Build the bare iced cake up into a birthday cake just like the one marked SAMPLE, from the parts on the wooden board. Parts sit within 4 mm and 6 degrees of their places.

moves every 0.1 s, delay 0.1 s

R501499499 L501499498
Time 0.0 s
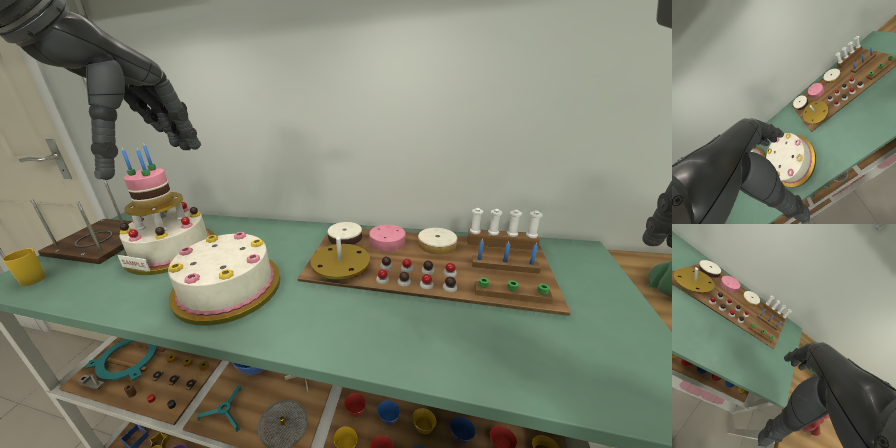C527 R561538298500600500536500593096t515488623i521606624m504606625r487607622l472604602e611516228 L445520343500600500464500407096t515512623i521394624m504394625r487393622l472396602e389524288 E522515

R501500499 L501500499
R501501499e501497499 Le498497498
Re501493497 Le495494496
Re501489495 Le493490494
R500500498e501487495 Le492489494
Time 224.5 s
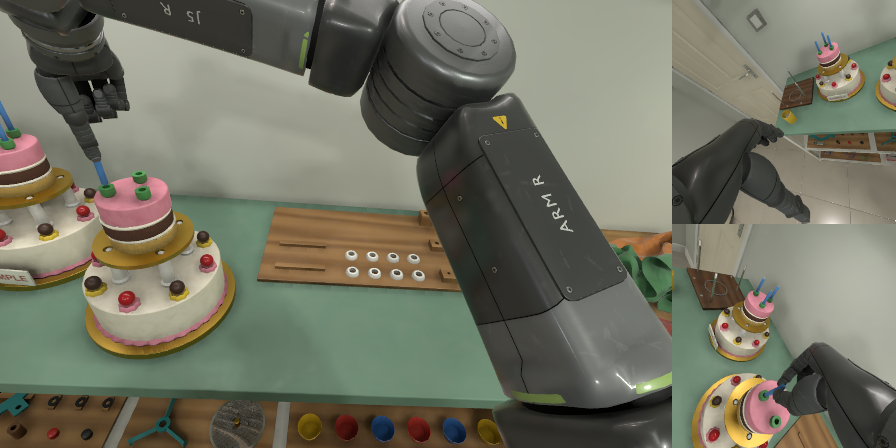C536 R428547345500600500444500583000t516538625i516557625m506545564r490542558l478541552e520514322 L367530257501600500557500418096t515512623i521394624m504394625r487393622l472396602e382527173 E465530

R502503500
R502503499
R502504498
R502504498
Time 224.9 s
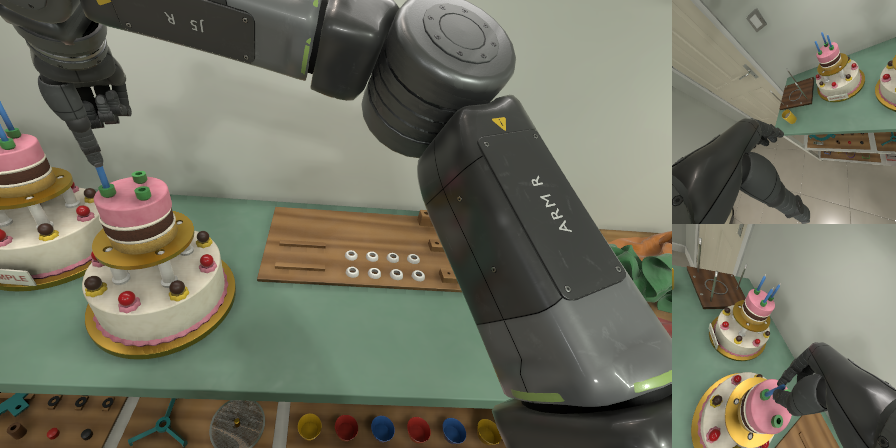C536 R428549345500600500444500583000t516538625i516557625m506545564r490542558l478541552e521515322 L367530257501600500557500418096t515512623i521394624m504394625r487393622l472396602e382527173 E465530

R503503499
hold
R502500500
hold
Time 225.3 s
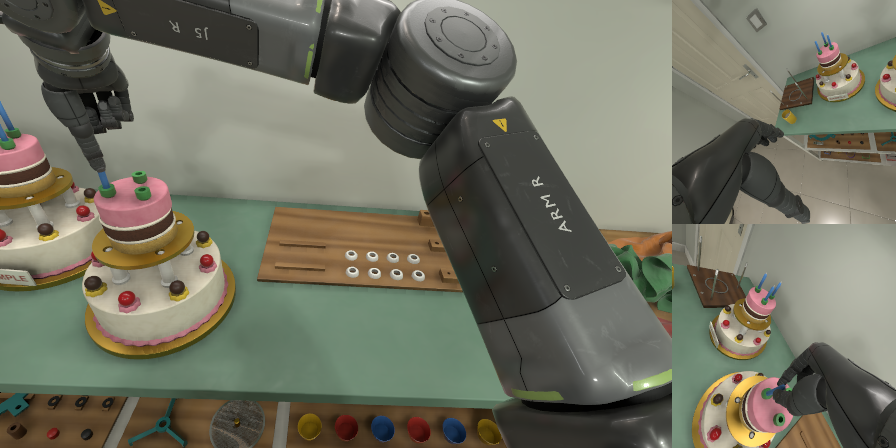C536 R429550345500600500444500583000t516538625i516557625m506545564r490542558l478541552e521515323 L367530257501600500557500418096t515512623i521394624m504394625r487393622l472396602e382527173 E465530

R501499499
hold
hold
Rt501506498i501494498
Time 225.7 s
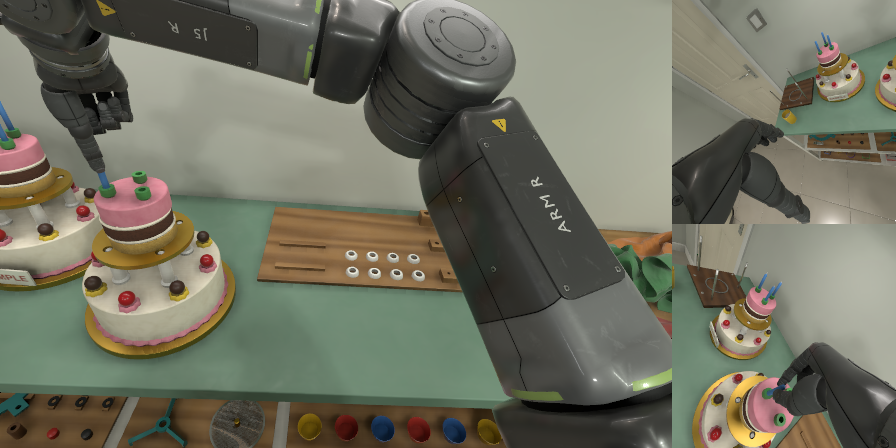C536 R428550345500600500444500583000t516538625i516557625m506545564r490542558l478541552e521515323 L367530257501600500557500418096t515512623i521394624m504394625r487393622l472396602e382527173 E465530

Rt500502499i500498499
Rt500499500i500501500
Rt500499500i500501500
Rt500498500i500502500
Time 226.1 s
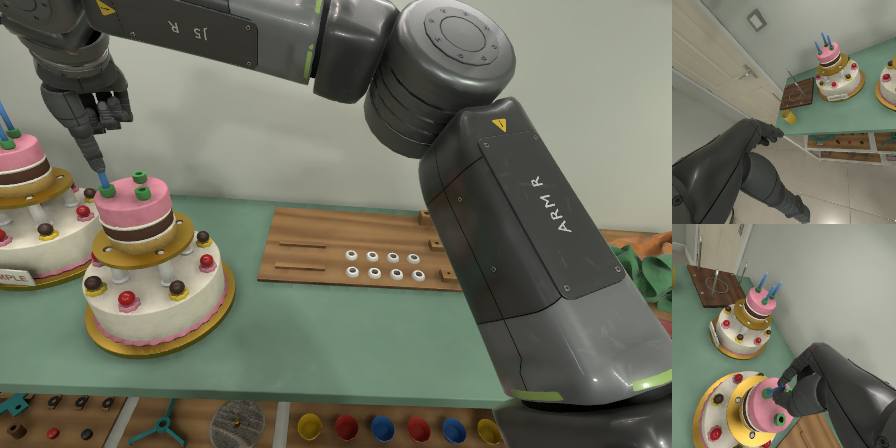C536 R428550345500600500444500583000t515537625i516558625m506545564r490542558l478541552e521515323 L367530257501600500557500418096t515512623i521394624m504394625r487393622l472396602e382527173 E465530

Rt500498500i499502500
Rt500494500i499506500m500500502r500499501l500500501
Rt500494500m500499505r500500502
Ri500503500m500500504r501497504l501497503
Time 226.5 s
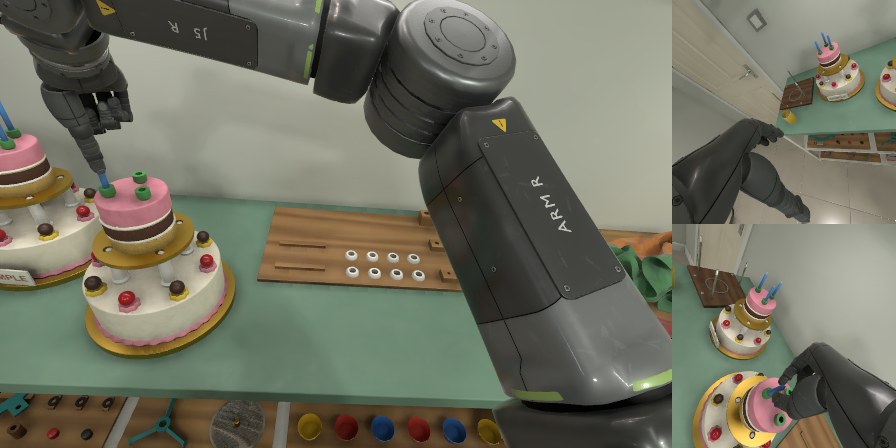C536 R428550345500600500444500583007t515532625i515563625m506545567r490542559l478541553e521515323 L367530257501600500557500418096t515512623i521394624m504394625r487393622l472396602e382527173 E465530

Ri500501500m500499506r501497504l501497504
R502497500m500499504r500498504
R502486500m500499504
R504474500m500500502r500500502l500500501
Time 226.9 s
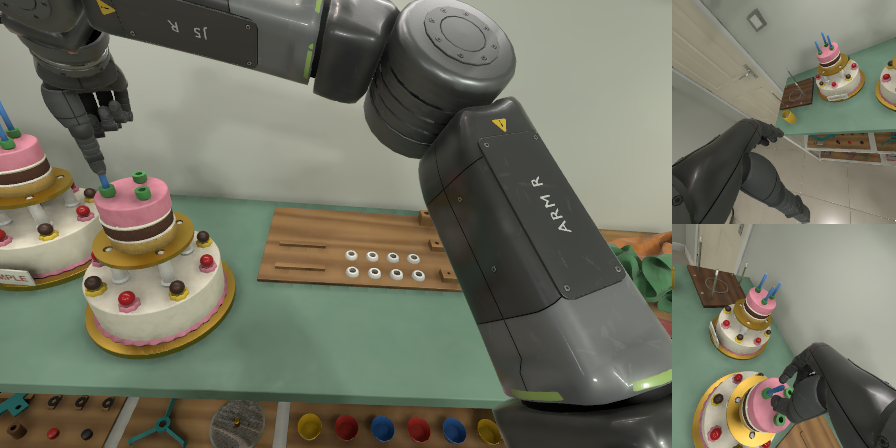C536 R429548345500600500445500583009t515530625i515564625m506543573r490539563l479538557e521515322 L367530257501600500557500418096t515512623i521394624m504394625r487393622l472396602e382527173 E465530

R514467503500502500500l500500501
R529470508501505500500r500501501
R547489515500507500500m500500501r500501501l500501501
R559510519500508500500
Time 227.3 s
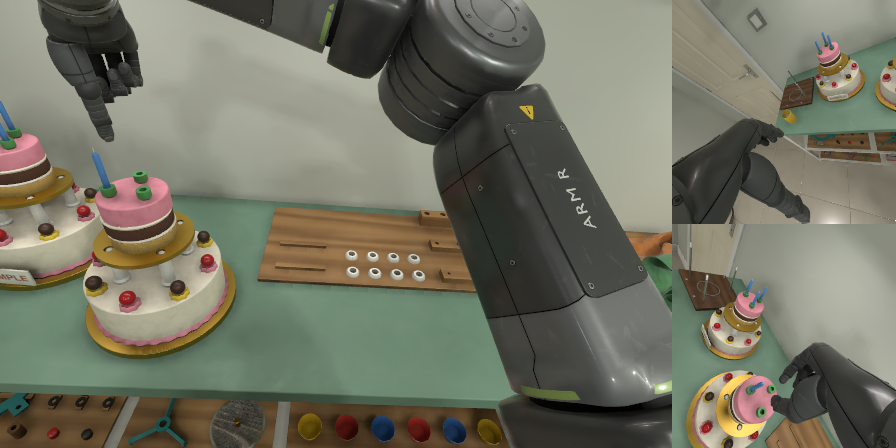C536 R438539348500600500449500586009t515530625i515564625m506543574r490540565l479538558e528511322 L367530257501600500557500418096t515512623i521394624m504394625r487393622l472396602e382527173 E465530

R565523522500510500500r500501501l500501501e558508516
R566525521500511500500e558509511
R565524519500511500500l500500501
R564525519500511499500
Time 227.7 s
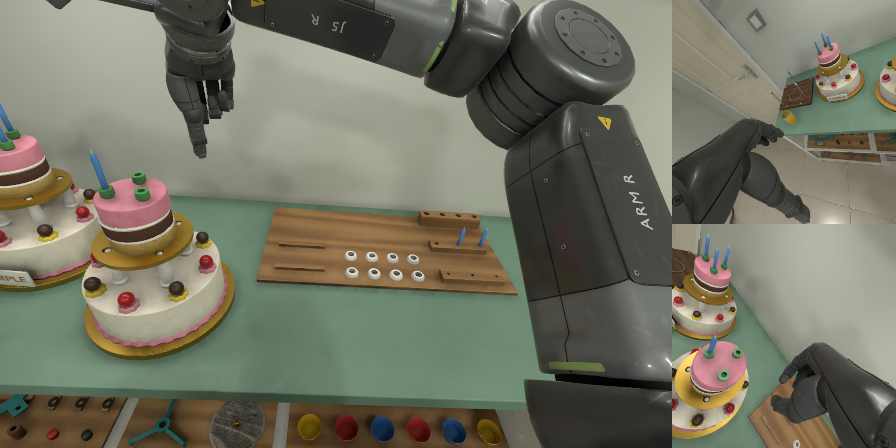C536 R463549356499600500462499592009t515530625i515564625m506543574r490541566l478539559e551515327 L366530257501600500557500418096t515512623i521394624m504394625r487393622l472396602e382527173 E465530

R565524520499512499500
R566525521499513499500
R565524520500513500500
R565525520500513500500e549522492
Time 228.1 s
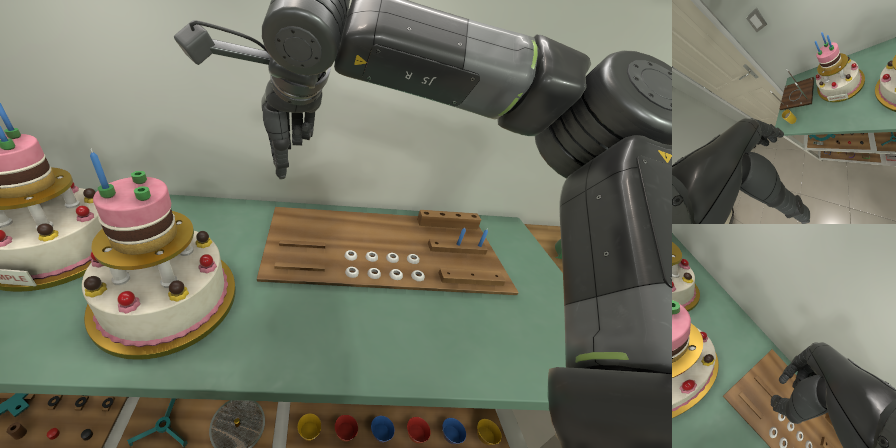C536 R489559364500600500478500598009t515530625i515564625m506543574r490541566l478539559e572524328 L366530257501600500557500418096t515512623i521394624m504394625r487393622l472396602e382527173 E465530

R565524520500513500500
R565524520500513499500
R564525520500513499500
R564525520500513499500
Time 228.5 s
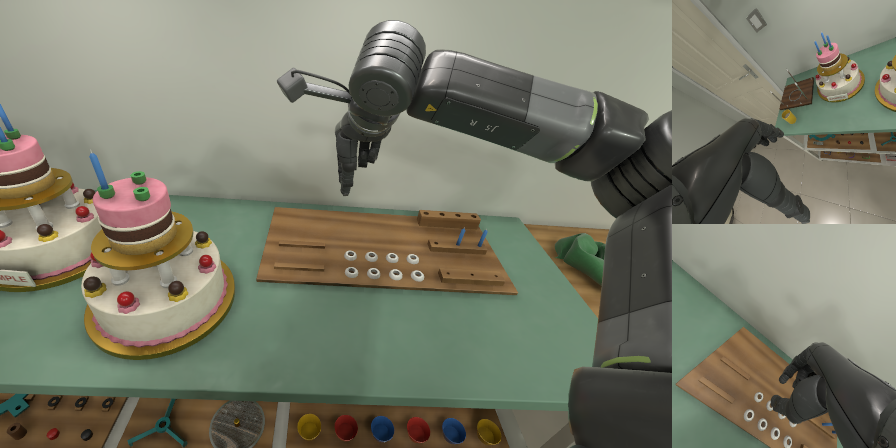C536 R514569373500600500496500600009t515530625i515564625m506543574r490541566l478539559e590535323 L366530257501600500557500418096t515512623i521394624m504394625r487393622l472396602e381527173 E465530

R565525520500513500500
R565524520500512500500
R565524520500512500500
R564524519500511499500
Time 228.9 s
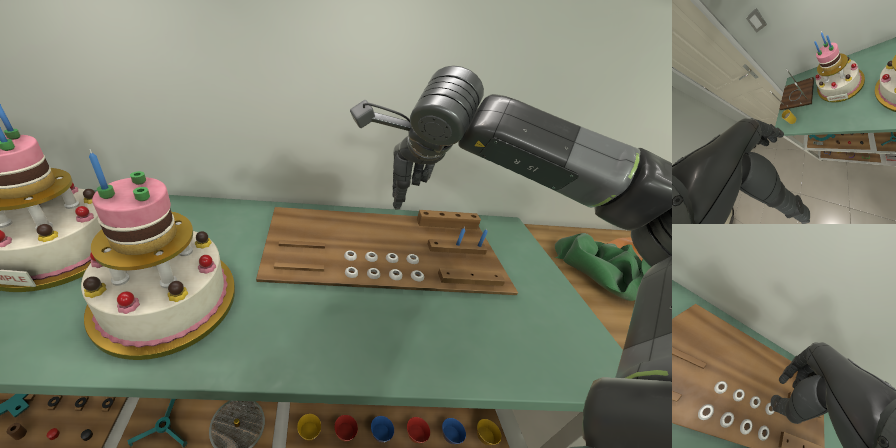C536 R540579381499600500513500599009t515530625i515564625m506543574r490541566l478539559e603547315 L366530257501600500557500418096t515512623i521394624m504394625r487393622l472396602e381527173 E465530

R564524519500510499500
R563524520500509500500
R561524519501508500500
R557522518501507499500
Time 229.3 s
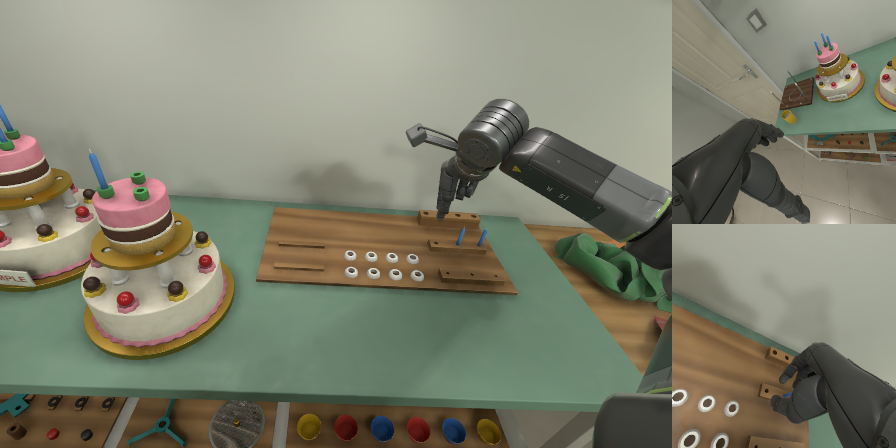C536 R565589389499600500526501597009t515530625i515564625m506543574r490541566l478539559e612556307 L366530257500600500557500418096t515512623i521394624m504394625r487393622l472396602e381527173 E465530

R542519512501505499500
R526516507
R511510503
hold
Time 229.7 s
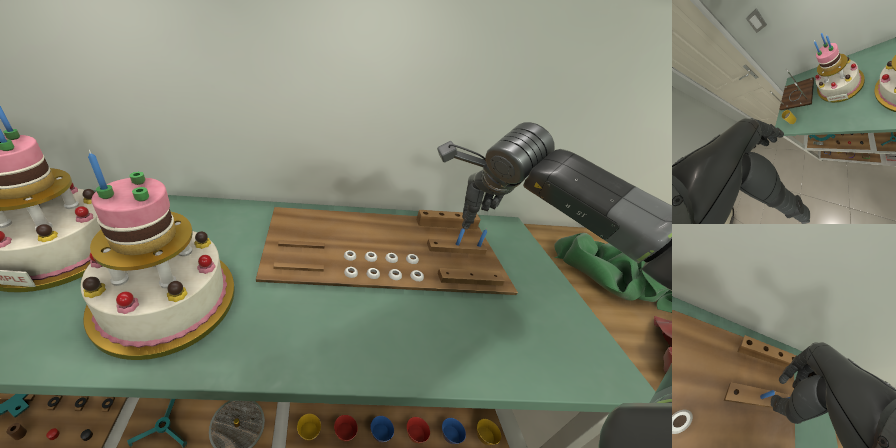C536 R578596393500600500530500595009t515530625i515564625m506543574r490541566l478539559e614558304 L366530257500600500557500418096t515512623i521394624m504394625r487393622l472396602e381527173 E465530

hold
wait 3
R498498499
R497498499
hold
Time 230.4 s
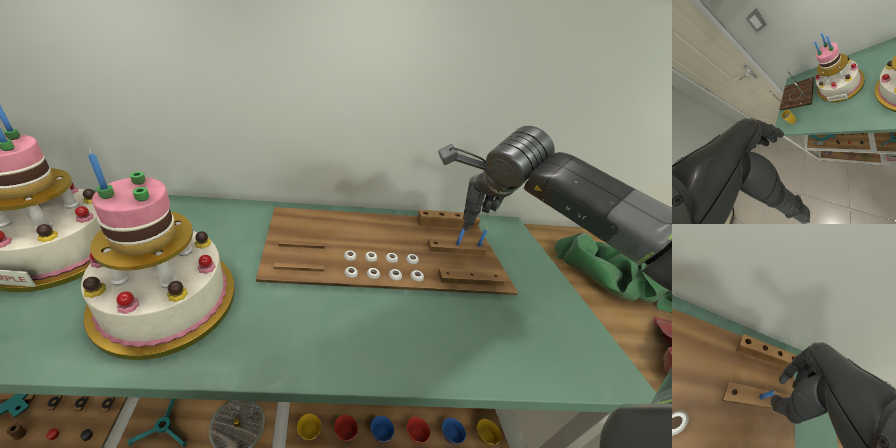C536 R577596393500600500530500595009t515530625i515564625m506543574r490541566l478539559e614558304 L366530257500600500557500418096t515512623i521394624m504394625r487393622l472396602e381527173 E465530

hold
hold
R500507499
R500514498t500503500i500497500
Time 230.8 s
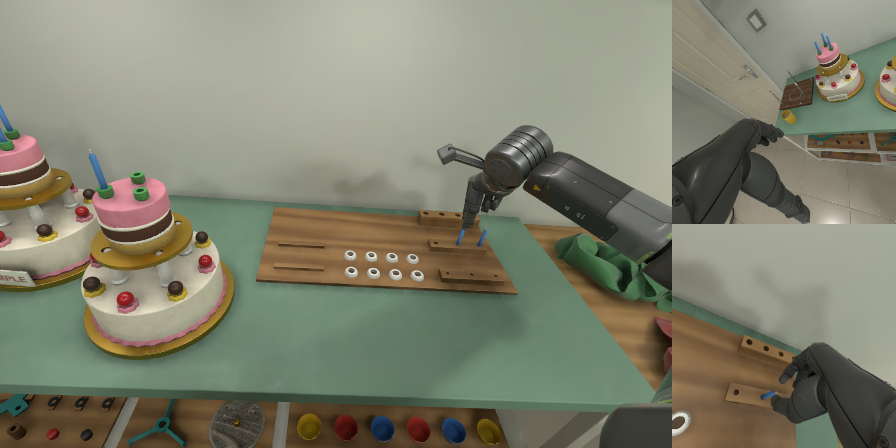C536 R577596393500600501530499595009t515530625i515564625m506543574r490541566l478539559e614558304 L366530257500600500557500418096t515512623i521394624m504394625r487393622l472396602e381527173 E465530

R501518498t500505499i500497499m500500499
R501515499t500507498i500494498m500500497r500500497l501501498
R500509499t500504500i501496500m500501500r500499500l501500500
R500504499i500499501m500500501
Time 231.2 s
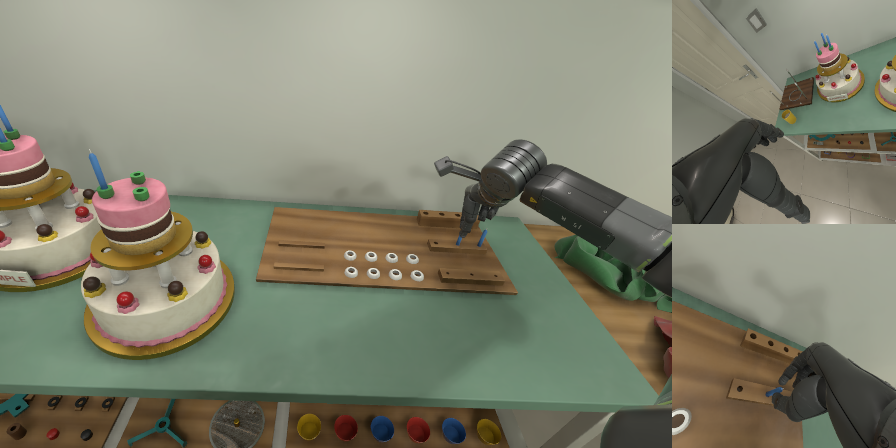C536 R577603393500600500530500595001t515535623i516559624m507543573r490541564l479539558e614559303 L366530257500600500557500418096t515512623i521394624m504394625r487393622l472396602e381527173 E465530

Rt500502501i500499501r500500502l500500501
Rt500504500i500496500
Rt500505500
Rt500502499i500498499
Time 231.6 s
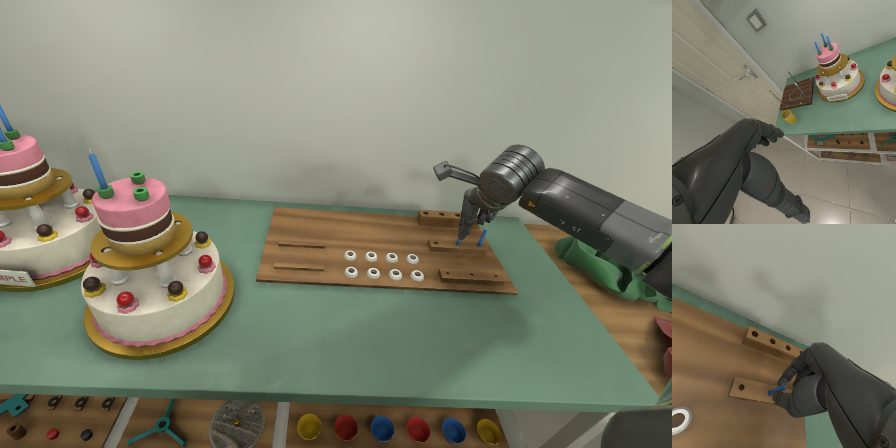C536 R577604393500600500530500595000t515537625i516558626m507543574r490540566l479539559e615559303 L366530257500600500557500418096t515512623i521394624m504394625r487393622l472396602e381527173 E465530

Rt500506498i501495498m500500499r500500498l500500499
Rt500507497i501493497m500500497r500500497l500500497
Ri501493498
R500493500t501507498m500500497r500500497l501500497
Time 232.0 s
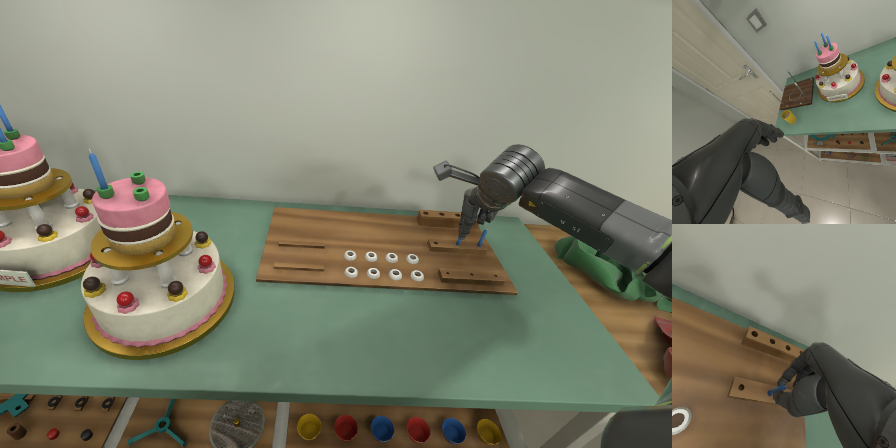C536 R577604392500600500530500595000t515538624i516557625m507544572r490540564l479539557e615559303 L366530257500600500557500418096t515512623i521394624m504394625r487393622l472396602e381527173 E465530

R499482500m500500497r500500497
R491471497500499500500m500500497l501501498
R476465493499496500500m500500497r500500497l500501498
R458466489499494500500
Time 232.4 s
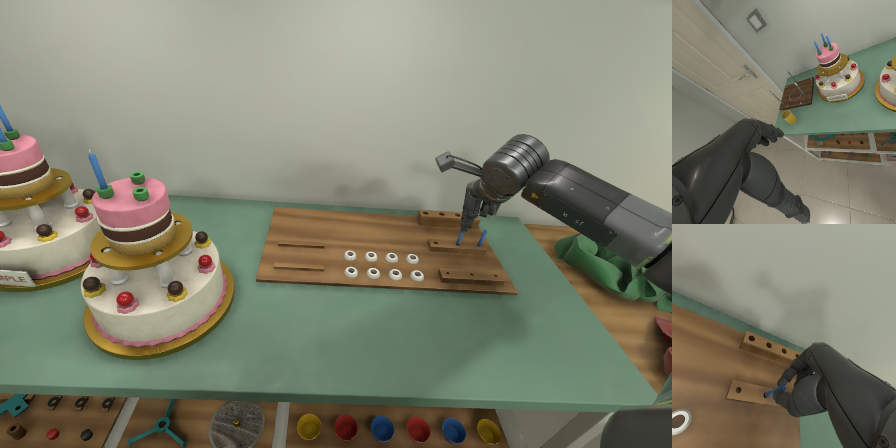C536 R575596392500600500529500596000t515538624i516557625m507544569r491540561l479540555e613558304 L366530257500600500557500418096t515512623i521394624m504394625r487393622l472396602e381527173 E465530

R443470485500492500500m500500497r499501498l500501498
R435474483500491500500
R433476482500490500500
R433476482500489500500m500501499r500501499e475478523
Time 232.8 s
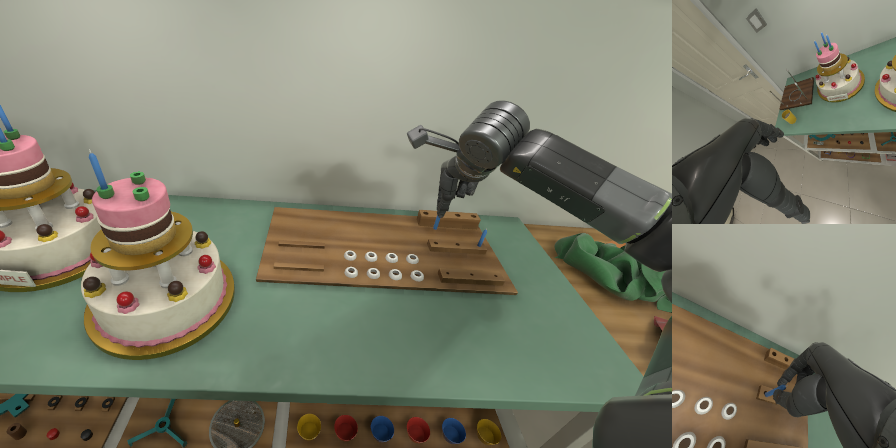C536 R553585386500600500518500598000t515538624i516557625m507544566r490541559l479541553e607552313 L366530257500600500557500418096t515512623i521394624m504394625r487393622l472396602e381527173 E465530

R433476481500488500500e471474523
R433476481500488500500
R433476482499488500500
R433475482499487501500
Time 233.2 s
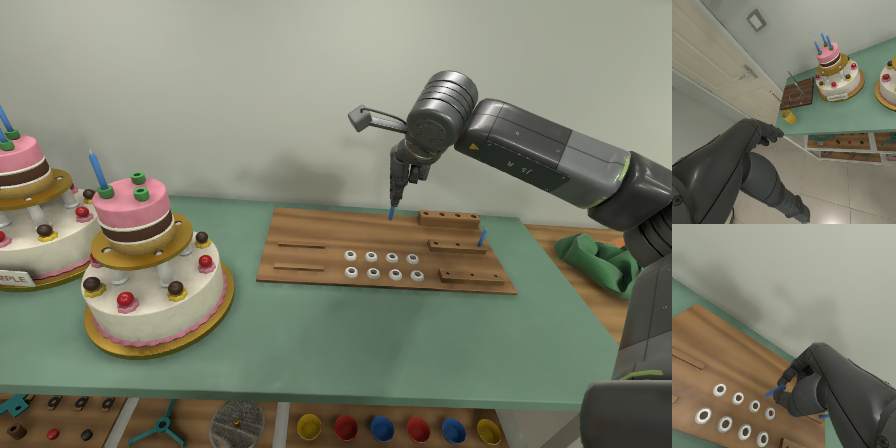C537 R527576379501600500502500600000t515538624i516557625m507545565r490542558l479541552e594541322 L366530257500600500557500418096t515512623i521394624m504394625r487393622l472396602e381527173 E465530

R434476482500487501500
R434477482500487501500e456473516
R434476482500487500500
R434475481500487500500
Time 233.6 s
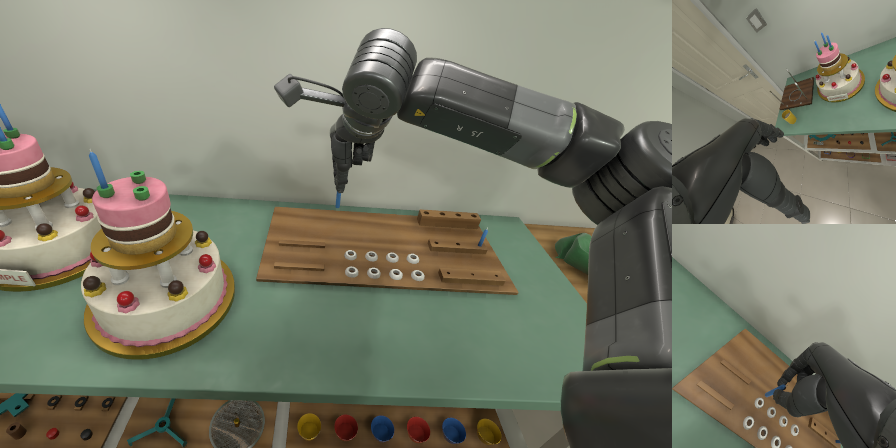C536 R500567372500600500485500599000t515538624i516557625m507545565r490542558l479541552e577531329 L366530257500600500557500418096t515512623i521394624m504394625r487393622l472396602e382527173 E465530

R434476481500487501500
R434476482500487501500
R435476482500488501500
R435476481500489501500
